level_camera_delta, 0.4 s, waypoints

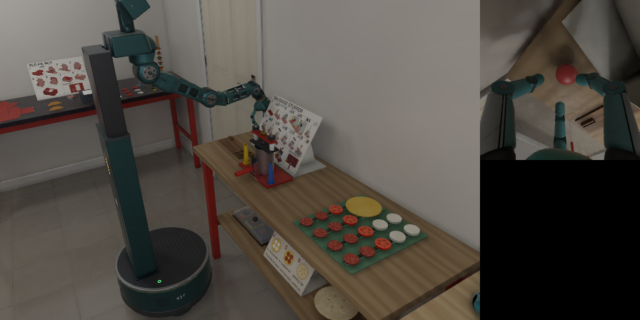R 90 834 2026, 0 100 0, -71 0 -70, 60, tips 0 -38 152, 33 19 153, -33 19 152. Base. Camera 906, -2 46 89, 100 5 0

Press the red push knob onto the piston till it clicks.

R507539484500500500501t500500500i500500500m500500500 B500500500
